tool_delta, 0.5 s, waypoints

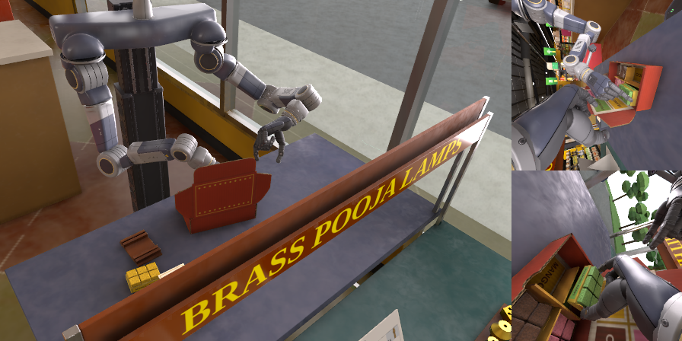R -8 881 1021, 31 87 -38, 91 -16 39, 58, tips 15 -2 125, 15 97 126, 7 45 63, -10 43 56, -22 41 51. L 91 748 1066, -4 72 -69, 100 4 -2, 35, tips 15 -12 125, 15 -81 126, 6 -44 75, -10 -40 66, -22 -39 60. Base. Camera 963, 4 60 80, 100 -7 0

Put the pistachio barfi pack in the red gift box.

R511493521510500495485t500511501i500490501m500500500r500499500l501499501 L500500500t500500500i500500500m500500500r500500500l500500499 B500500500
